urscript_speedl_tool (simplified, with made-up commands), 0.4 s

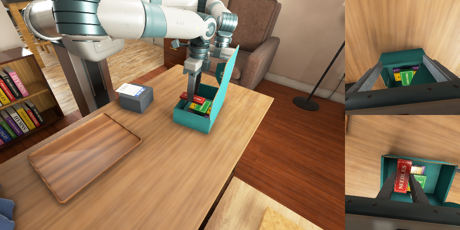R 90 410 595, -2 100 0, 48 1 88, 39. L 195 435 737, -12 96 -24, 90 0 -44, 118. Base. Camera 522, 1 66 76, 100 -2 0

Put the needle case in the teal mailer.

right: speedl(in_tool([-0.046, 0.069, 0.110, 0.00, -0.01, -0.01]), a=5)
right: rq_move(182)
left: speedl(in_tool([0.001, 0.000, 0.000, 0.00, 0.00, 0.00]), a=5)
left: rq_move(19)
set_base([0.000, 0.000, 0.000])
